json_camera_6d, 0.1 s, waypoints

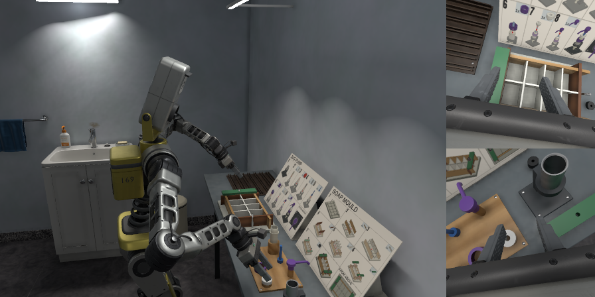R 150 415 1131, 63 77 10, -20 29 -94, 51. L 78 123 1704, 63 70 32, 16 29 -94, 66. Base. Camera 1620, 0 -96 -29
{"right": {"position": [0.150, 0.415, 1.131], "rotation": [0.753, -0.568, -0.333, -0.198, 0.286, -0.937], "gripper": 0.051}, "left": {"position": [0.078, 0.123, 1.704], "rotation": [0.757, -0.649, -0.072, 0.157, 0.288, -0.944], "gripper": 0.066}, "base": [0.000, 0.000, 0.000]}

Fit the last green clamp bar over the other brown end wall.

{"right": {"position": [0.150, 0.419, 1.116], "rotation": [0.709, -0.536, -0.459, -0.369, 0.273, -0.889], "gripper": 0.051}, "left": {"position": [0.078, 0.124, 1.704], "rotation": [0.751, -0.656, -0.075, 0.158, 0.288, -0.945], "gripper": 0.066}, "base": [0.000, 0.000, 0.000]}
